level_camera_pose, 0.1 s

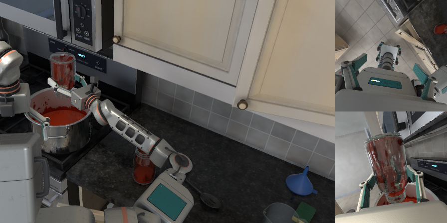R -343 818 1242, -75 -8 66, 66 7 75, 95. L -363 747 790, 0 100 0, 98 0 18, 144. Camera 2115, 6 60 79, 99 -10 0
R414704560425492566566507575095 L409687447500600500598500518144

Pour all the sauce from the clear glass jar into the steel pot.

R414704560425491566566507575075
